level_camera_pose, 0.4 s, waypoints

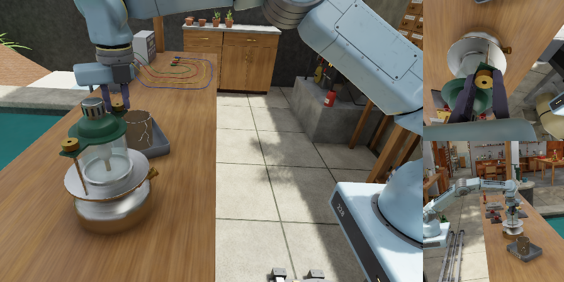R -181 226 481, 0 100 0, 88 0 48, 25. Base. Camera 460, 3 55 84, 100 -5 0
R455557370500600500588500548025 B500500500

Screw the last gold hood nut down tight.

R455557368500600500599500487015
